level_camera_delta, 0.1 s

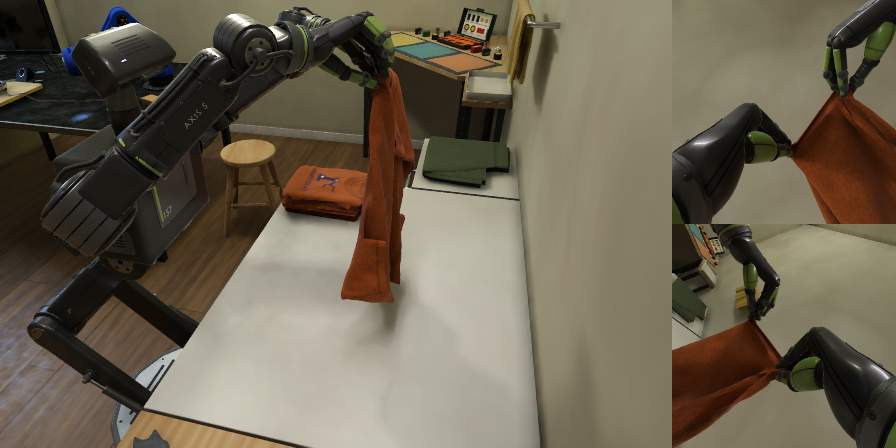R 53 239 756, 73 67 14, 35 -55 76, 0, tips 12 40 125, 19 51 126, 3 51 126, -12 44 120, -28 49 109. L 79 257 902, 67 58 -47, -47 82 33, 0, tips 13 -39 126, 17 -54 126, 4 -50 127, -12 -47 122, -28 -49 109. Base. Camera 776, -1 56 83, 100 2 0

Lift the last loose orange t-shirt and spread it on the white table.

R496480505513498509500t506528487i500484492m502491495r500500500l500500500 L491504499500503500501t504469488i503519493m501509495r500500500l500500500 B500500500
